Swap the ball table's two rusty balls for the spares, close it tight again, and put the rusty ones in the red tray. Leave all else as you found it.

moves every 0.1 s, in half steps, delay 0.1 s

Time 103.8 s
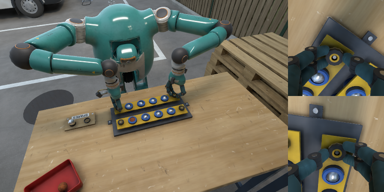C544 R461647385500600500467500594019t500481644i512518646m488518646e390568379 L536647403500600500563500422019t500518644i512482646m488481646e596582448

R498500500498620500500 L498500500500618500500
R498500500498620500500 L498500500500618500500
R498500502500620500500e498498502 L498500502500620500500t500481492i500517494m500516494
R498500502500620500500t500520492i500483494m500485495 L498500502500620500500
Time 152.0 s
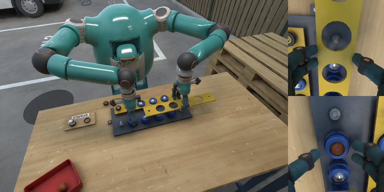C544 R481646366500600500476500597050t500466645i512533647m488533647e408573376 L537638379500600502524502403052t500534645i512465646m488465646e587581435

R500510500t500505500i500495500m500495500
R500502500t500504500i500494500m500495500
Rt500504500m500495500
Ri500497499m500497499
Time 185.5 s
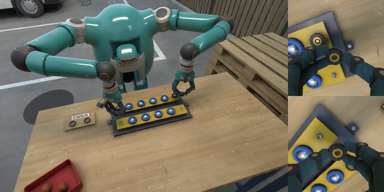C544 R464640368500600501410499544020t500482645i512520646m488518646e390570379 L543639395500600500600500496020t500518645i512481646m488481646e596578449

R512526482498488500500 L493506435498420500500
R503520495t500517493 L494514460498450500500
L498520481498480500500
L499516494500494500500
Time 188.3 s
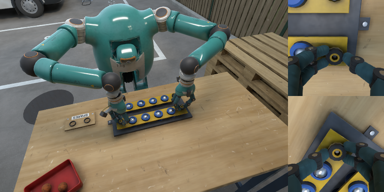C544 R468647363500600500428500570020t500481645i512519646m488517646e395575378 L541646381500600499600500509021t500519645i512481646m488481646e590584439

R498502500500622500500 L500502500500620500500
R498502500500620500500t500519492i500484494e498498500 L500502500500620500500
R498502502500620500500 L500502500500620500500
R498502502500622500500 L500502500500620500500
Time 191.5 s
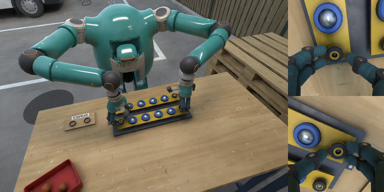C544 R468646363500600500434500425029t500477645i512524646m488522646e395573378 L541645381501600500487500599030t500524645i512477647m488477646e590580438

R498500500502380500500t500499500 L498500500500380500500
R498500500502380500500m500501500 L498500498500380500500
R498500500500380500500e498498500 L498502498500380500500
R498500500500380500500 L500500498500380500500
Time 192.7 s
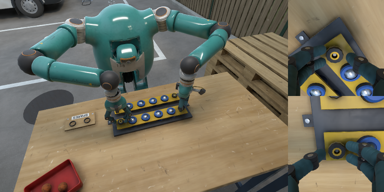C544 R467645363500600500593500538032t500475645i512524646m488524646e394574378 L541644380499600500469500405032t500525645i512476647m488476647e589580438

R502500498500380500500e504496499 L502500500500380500500
R502500498500380500500 L502500500500380500500
R502500500500380500500 L502502502500380500500
R502504500500380500500 L502504502500380500500e502500502
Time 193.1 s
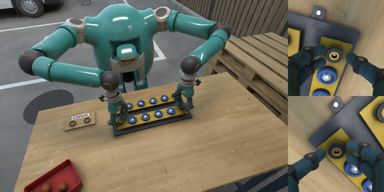C544 R467645362500600500529500596032t500475645i512524646m488524646e394574378 L541644380500600500555500416032t500525645i512476647m488476647e589581438

R502508500500382500500t500503500i500497500m500496500 L502508502500382500500t500496500i500504500m500504500
R502508500500388500500t500504500i500496500e504500499 L502508502500388500500t500495500i500505500m500505500
R502508500500404500500i500496500m500496500 L500508502500404500500t500495500i500505500
R502504500500442500500t500504500i500496500m500496500 L500504500500442500500t500498499i500502499m500502499
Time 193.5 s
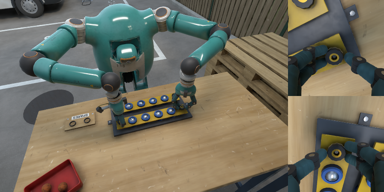C544 R467647362500600500447500585026t500478645i512521646m488521646e395575378 L542646381500600500599500486025t500521645i512479647m488478647e590582439

R502502500500478500500t500505499i500496499m500496499 L500502498500478500500t500488496i500509497m500510497
Rt500519492i500485495m500486495 Lt500479490i500516493m500517493
R500500500t500530484i500476489m500477490 L502500498t500474487i500520492m500521492
R500500500500510500500t500528485 L500500498500508500500t500476488
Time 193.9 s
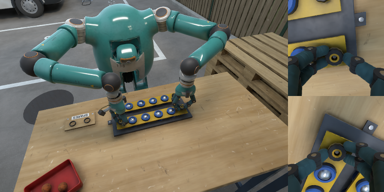C544 R468647362500600500433500574021t500481644i512519646m488518646e395575378 L542646381500600500600500503021t500518644i512481646m488480646e590583439

R498500500500550500500t500527486i500477490 L500498498500550500500t500475488i500521492m500522492
R498498500500594500500t500526487i500478491m500480492 L500498498500594500500
R496498499500614500500e500496500 L500500498500614500500t500477489i500520493m500520493
R496500499500618500500m500481492 L498500498500618500500t500483493i500515495m500515495
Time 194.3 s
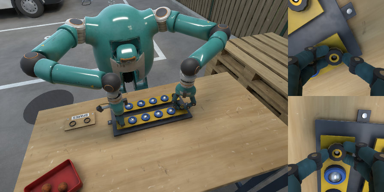C544 R468647362500600500474500597019t500481644i512518646m488517645e395576378 L542646380499600500591501458020t500518644i512481646m488481646e590583439

R496500501500620500500 L498500500500618500500t500484493
R496500501500620500500t500525488i500479492e498496500 L498500500500618500500t500484494m500515495e498490498
R495500503500620502500 L498500500500620500500i500514495m500514495
R497498505500620502500 L498500500498620500500
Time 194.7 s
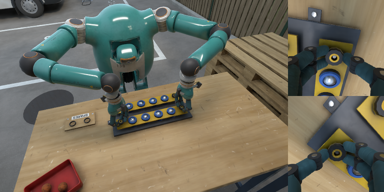C544 R467647362500600500559500581019t500481644i512519646m488517645e395575378 L541646380499600501525501403020t500518644i512481646m488481646e589582438

R497500505500618500500m500481493 L498500502498620500500
R497500505500618500500e496496501 L498500502500620500500
R499500506500620500500t500524489m500482493 L500500502500618500500t500485494i500513496m500513496
R499500506500620502500 L500500502500618500500i500512496
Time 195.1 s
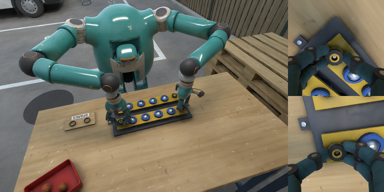C544 R467647362500600500600500506019t500481644i512519646m488517646e394575378 L541646380500600500440500420020t500519645i512482646m488481646e589581438

R501500506500620500500 L500500502500620500500m500512496
R501500506500618500500e500496500 L500500502500620500500t500483493i500513495m500514495
R503500507500618500500t500522490i500480492m500482493 L501500504500618500500t500481492i500515495m500515495
R503500505500620500500 L501500504500618500500t500483493i500514495m500514495
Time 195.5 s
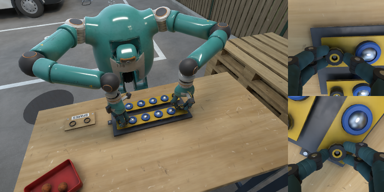C544 R467647363500600500567500426019t500482644i512519646m488517646e394575378 L540646380500600500400500496020t500519645i512482646m488481646e589581438

R503500505500620500500i500481492m500483493 L502500502500620500500t500485494i500512496m500512496
R505500505500618500500e504496499 L502500502500620500500t500483493i500513495m500513495e502490500
R505500503500618500500i500481493 L504500503500618500500t500486495i500511497m500511497
R506500501500620500500 L504500503500618500500
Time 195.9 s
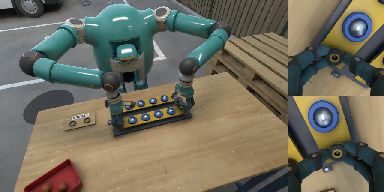C544 R467647363500600500485500401019t500482644i512519646m488517646e394575378 L541646381500600500434500575020t500519645i512482646m488481646e589580438

R504500501500620500500 L504500501502620500500t500485494i500512496m500511496
R504500501498618500500t500516494i500485495m500487496e502496500 L504500501502620500500t500488496i500510497m500509497
R504500499498618500500t500506498i500495498m500496498 L504500501500618500500t500496499i500503499m500503499
R502500498500612498500t500499500i500501500m500501500 L504500501500610500500t500501500i500499500m500499500
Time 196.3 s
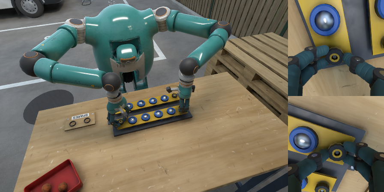C544 R467647363500600499414499450020t500481644i512519646m488517646e395575378 L541646381500600500516500599021t500519645i512481646m488481646e589579438

R502500498500570498500t500498500i500502500m500502500 L502502500500570500500t500502500i500498500m500498500
R502500500500526500500t500497500i500502500m500502500 L500502500500526500500t500504500i500497500m500497500
Ri500502500 L500500500
R500500500 L500500500
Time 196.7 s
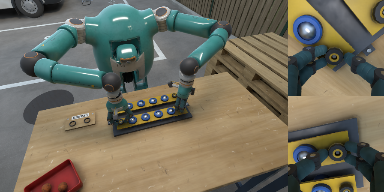C544 R468647363500600500400500490026t500478645i512522646m488521646e395575378 L541647381500600500555500583027t500522645i512478647m488478647e590579439

R500500500500490500500 L500498500500492500500
R500496500500450500500e500492500 L498496500500450500500t500501500
R500492502500406500500t500501500 L498492500500406500500t500501500
R500490502500384500500 L498490500500384500500t500501500i500499500
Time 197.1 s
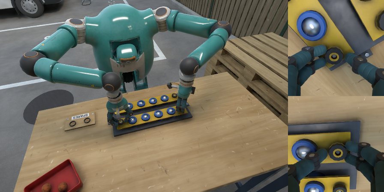C544 R468647363500600500406500465027t500478645i512523646m488521646e395575378 L541646381500600500533500595030t500524645i512477647m488477647e590579439

R498492502502380500500 L498492500500380500500t500501500e498492498
R498496500502380500500 L498496500500380500500m500499500
R498498500500380500500e498494500 L498498500500380500500
R498500500500380500500 L498502500500382500500
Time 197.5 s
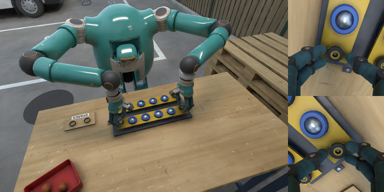C544 R467645363500600500468500405027t500479644i512523646m488521646e395575378 L541644381500600500447500585031t500525645i512476647m488476647e589578438

R498498500500380500500 L498500498500382500500
R498500500502380500500 L498498498500380500500
R498502500502380500500t500499500m500501500e500498502 L498500498500380500500
R498500500500380500500 L500502498500380500500
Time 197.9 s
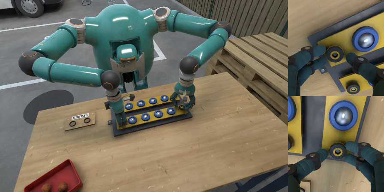C544 R467645363500600500554500416027t500479644i512523646m488521646e394575378 L540644381500600501401500512032t500525645i512476647m488476647e589579438

R498498498500380500500 L500500498498380500500
R498502498502380500500t500499500m500501500 L502502498500380500500
R500500498502380500500t500498500m500501500e502498498 L502500498500380500500e500496498
R500500498500380500500t500498501i500501500m500501500 L502500498500380500500
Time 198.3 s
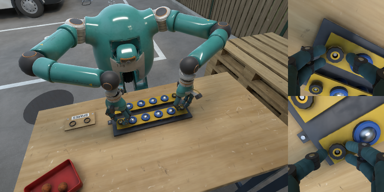C544 R467645363500600500599500490028t500477645i512523646m488523646e394575378 L541645380499600500428500430032t500525645i512476647m488476647e589580438

R500500498500380500500t500498501 L502498498500380500500
R500500498500380500500m500501500 L502498500500380500500
R502500498500378500500e504496501 L502500500500380500500
R502500498502378500500 L502502500500380500500
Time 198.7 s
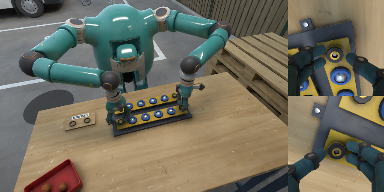C544 R467645363500600500570500571031t500475645i512524646m488524646e394575378 L541644380499600500510500400032t500525645i512476647m488476647e589580438

R502500498502380500500 L502500500500380500500
R502506500500380500500 L502506502500382500500
R502506500500380500500t500504500i500496500m500496500e502500498 L502506500500382500500t500496500i500504500m500504500
R502508500500384500500t500505500i500495500 L502508502500384500500i500505500m500505500e500500498
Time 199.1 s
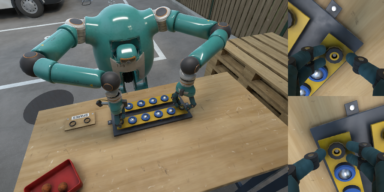C544 R467646362500600500488500599032t500475645i512524646m488524646e394576378 L542645380500600499583500444032t500525645i512476647m488476647e590581439

R504508501500396500500t500505500m500496500 L500508502500394500500t500496500i500505500m500505500
R502504500500436500500t500501500i500499500m500500501 L500504500500436500500t500498499i500502499m500502499
R500500500500476500500t500513495i500490497m500491497 L500500500500478500500t500488495i500510496m500510496
R500500500t500524489i500481493m500482493 L502500500500496500500t500479490i500517493m500517493
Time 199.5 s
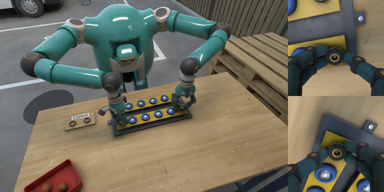C544 R468647362500600500433500574025t500479646i512521647m488521647e395576377 L542646380500600500600500502024t500520645i512480646m488479647e590582439

Rt500520491i500484494m500485494 Lt500473487i500522491m500522491
R500500502500508500500t500518493i500485495m500486496 L500498500500508500500t500472485i500524490m500524490
R500500500500550500500t500517493i500486495m500488496 L500498498500550500500t500477489i500520492m500520492
R498498500500594500500t500516493e500496502 L500498498500594500500t500482492i500516494m500516494
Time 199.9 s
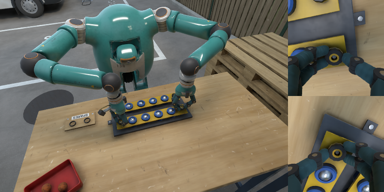C544 R468647362500600500438500578020t500481645i512519646m488518646e395576377 L542647380500600500600500496019t500517644i512481646m488481646e590582439

R498500500500614500500t500516494i500487496m500489496 L498498498500614500500
R498500502500618500500m500488496 L498498498500618500500t500483492
R498500502500620500500t500515494i500488496m500490496e496498499 L498500500500620500500
R498500502500620500500m500489497 L498498500500620500500
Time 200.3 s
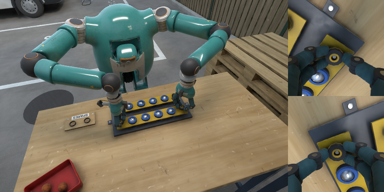C544 R467647362500600500517500599020t500481645i512519646m488518646e395576378 L541647380499600500564500423020t500518644i512481646m488481646e589581438

R497500504500620500500t500514494i500489496m500491497 L498498500500618500500
R497500504498620500500t500515494 L498498500500618500500
R497500504498618500500t500516494i500488496m500489497e500496502 L498498502500618500500
R499500506500618500500t500518493i500487496m500488496 L498498502500620500500
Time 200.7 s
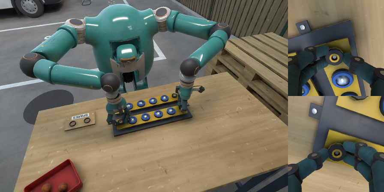C544 R467647362500600500587500548020t500481645i512519646m488518646e394576378 L541647380499600500481500402020t500518644i512482646m488481646e589581438

R499500506500620500500t500518492i500486495m500487495 L498500502500620500500
R501500506500620500500t500518493e500500498 L500500502500618500500
R501500504500620500500t500517493i500487495m500488495 L499498504500620500500e502490500
R501500504500620500500 L499498504500620500500
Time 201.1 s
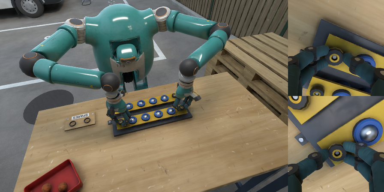C544 R467647363500600500593500462020t500481645i512519646m488518646e394576378 L540647380500600501412500453020t500518644i512482646m488481646e589581438

R503500505500620500500 L501498504500620500500
R503500505500618500500e502500498 L501500504500620500500i500515495m500515495
R503500505500618500500 L502500502500618500500t500482492
R504500503498620500500 L502498502500618500500
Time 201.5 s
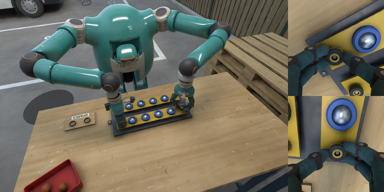C544 R467647363500600500530500404020t500482645i512519646m488519646e394576378 L540647381500600500408500539020t500518644i512482646m488481646e589580438

R504500501498620500500t500517493i500485495m500486496e502498500 L504498503500620500500
R504500501500620500500 L504500503500620500500i500515494
R504500501500620500500 L504500501502618500500t500480491i500517493m500517494
R504500501498620500500t500511496i500490497m500491497 L504500501502618500500t500484493i500514495m500513495
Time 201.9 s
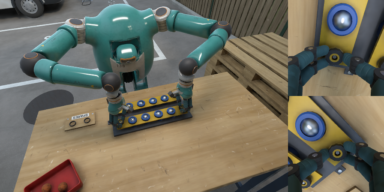C544 R467647363500600500444500417020t500482645i512519646m488519646e395576378 L541647381501600500472501596020t500518644i512482646m488481646e589579438

R502500498498618500500t500504499i500496499m500497499e502496500 L504500501500620500500t500494498i500505499m500505499
R502500498500610500500t500499500i500501500m500501500 L504500501500612500500t500501500i500499500m500499500
R502500498500570500500t500498500i500502500m500502500 L502500500500570500500t500502500i500498500m500498500
R500500500500526500500t500497500i500503500m500503500 L502500500502524500500t500503500i500498500m500498500
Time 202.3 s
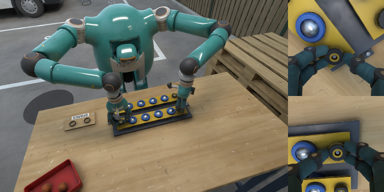C544 R468647363500600500401500484023t500480645i512521647m488520647e395576378 L541647381500600499551500586023t500519644i512480646m488480646e590579439

R500500500t500497500 L500500500t500502500
Ri500502500m500502500 L500500500500500500500t500501500m500499500
R500500500500492500500 L500498500500492500500
R498496502500450500500 L498496500500450500500e500492498
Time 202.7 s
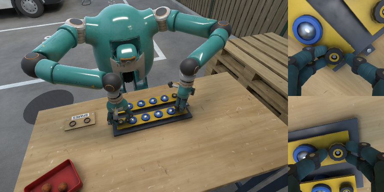C544 R468647363500600500401500489029t500477645i512523647m488523647e395576378 L542647381500600500555500584027t500522644i512478646m488478646e590579438

R498492502500406500500t500499500 L498492500500406500500
R498490502500384500500t500498500e496492501 L498490500498384500500
R500492502500380500500e498490502 L498490500498380500500
R498496502502380500500e498494502 L498496500500380500500t500501500i500499500m500499500
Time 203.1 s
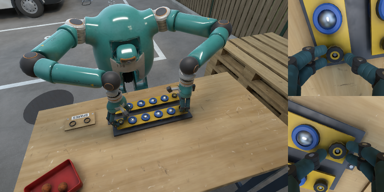C544 R467646363500600499431500428031t500476645i512524647m488523647e395576378 L541645381500600499489501599027t500522644i512478646m488478646e590578438

R498500502502380500500 L498502500502380500500t500502501
R498498500502380500500 L498500500500380500500t500503501i500498500m500498500
R498500500502380500500 L498500500500380500500
R498500500500380500500e498496500 L498500498500380500500
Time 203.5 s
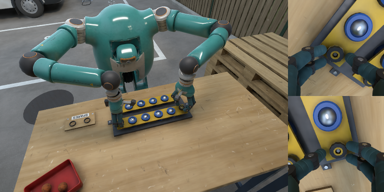C544 R467645363500600500513500401031t500475645i512524647m488523647e394575378 L541645381500600500416500554030t500524645i512477647m488477646e589578438

R498500500500380500500 L498500498500380500500
R498500498502380500500 L500498498498380500500
R498500498502380500500 L501498496498380500500e500494500
R498500498502380500500 L502500498500380500500
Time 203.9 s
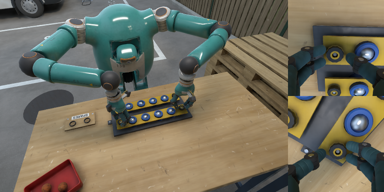C544 R467646363500600500586500448031t500475645i512524647m488523647e394576378 L541645380500600500405500467031t500524645i512476647m488476646e589579438

R498500498500380500500e500496500 L502500498500380500500
R500500498500380500500 L502500498500380500500
R500500498502380500500 L502500498500380500500
R500500498502380500500e502498500 L502500500500380500500
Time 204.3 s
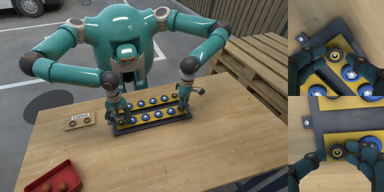C544 R467645363500600500594500534031t500475645i512524647m488523647e394575378 L541645380500600500466500406032t500524645i512476647m488476646e589579438

R500500498500380500500 L502500500500380500500
R502500498500380500500 L502500500500380500500
R504502501502380500500 L502502500500380500500
R502504498502380500500e502498498 L502504500500380500500e502498500
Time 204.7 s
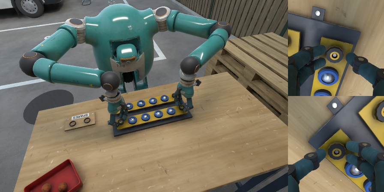C544 R467646362500600500532500595031t500475645i512524647m488523647e394576378 L541645380500600500553500415032t500524645i512476647m488476646e589580438

R502506498500380500500t500504500i500496500m500496500 L502506502500382500500t500497500i500504500m500504500
R502508500500386500500i500495500m500495500 L502508502500386500500t500496500i500505500
R504506503500398500500t500504500i500495500m500495500 L500508502500398500500m500504500
R502504502500436500500t500503499i500497499m500497499 L500504502500436500500t500499500i500501500m500500501
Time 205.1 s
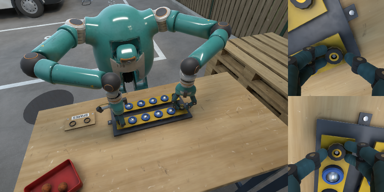C544 R467647362500600500449500586025t500478645i512521647m488520647e395576377 L542646380500600500599500484026t500522645i512479647m488478647e590580438

R500502500t500515494i500489496m500489496 Lt500493498i500506498m500506498
R500500500500496500500t500526488i500481492m500481492 Lt500481492i500515494m500515494
R500500500t500528486i500479491m500480491 Lt500479490i500517493m500518493
Rt500527487i500479492m500480492 Lt500482492i500516494m500516494
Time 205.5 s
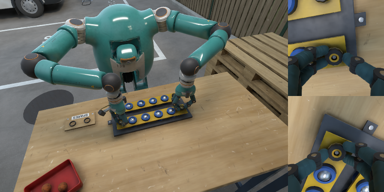C544 R468647362500600500433500574020t500481644i512518646m488517646e395577377 L542647381500600500600500503020t500518644i512481646m488480646e590581439

Rt500526487i500480492 Lt500481492i500517494m500517494
Rt500525488m500481492 Li500518494m500518494
Rt500524489i500481493m500482493 Lt500480491
hold
Ri500482493 L500498498t500479490i500518493m500519493
Rt500523489m500483493 Lm500518493
Lt500477489i500520492m500519492
hold
R498498502500526500500 L500498498500526500500
R498498502500574500500e498494502 L500498498500572500500t500478490i500519493m500519493
R496498499500608500500 L500498498500606500500
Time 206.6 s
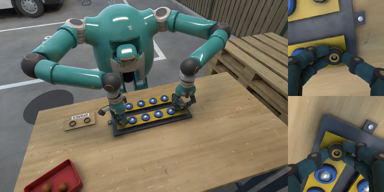C544 R467647362500600500439500579019t500481644i512518646m488517646e395577377 L542647381500600500600500495019t500518644i512482646m488481646e590581439

R496498501500618500500 L498498498500618500500
R496500501498620500500e496498501 L498498498500620500500
R495500503498620500500 L498498498500620500500
R495498503500620500500 L498498500500618500500t500480491i500518493m500518494
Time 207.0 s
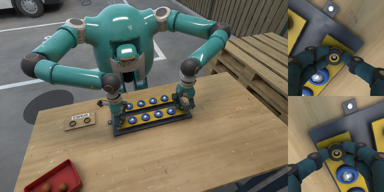C544 R467647362500600500517500598019t500481644i512518646m488517646e395577378 L542647380500600500564501423019t500517644i512481646m488481646e589581438

R495498503500622500500e498498500 L498498500500618500500e500492498
R495500505500620500500 L498498502500620500500
R497498505500620500500 L498498502498620500500
R497498505500620500500 L498498502500620500500
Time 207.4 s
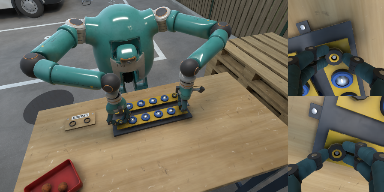C544 R467647362500600500587500549019t500481644i512518646m488517646e394577378 L541647380500600501481501402020t500518644i512482646m488481646e589580437

R497500505500620502500e500496500 L499498504500618500500t500481492i500517494m500516494
R499498506500622500500 L499498504500618500500i500516494
R499498506500622500500 L499498504500620500500t500482492m500515494
R499498506500620500500 L499498504500620500500t500482492i500514494
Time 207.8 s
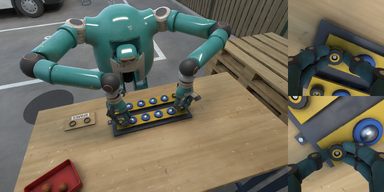C544 R467647363500600500593500463019t500481644i512518646m488518646e394577378 L541647380500600500412500453020t500518645i512482646m488481646e589580437

R501498506500620500500e502496500 L501498504500620500500t500483493i500514495m500514495e502492502
R501498506500620500500 L501498504500618500500m500513495
R501498504500620500500 L501498504500618500500
R503500505500620500500 L504500503500620500500
